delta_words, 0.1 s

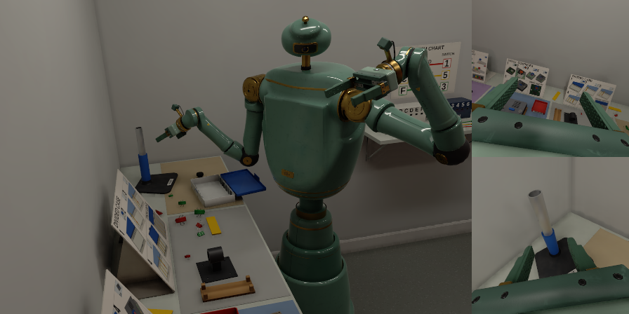R -360 608 1848, -78 52 35, 41 -1 91, 59. L 248 255 1030, -90 29 -33, -33 5 94, 110. Base. Camera 1658, -2 36 93, 100 5 0

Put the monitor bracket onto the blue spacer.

R right 5 up 12 near 1 tipaway 0 L right 0 B500500500
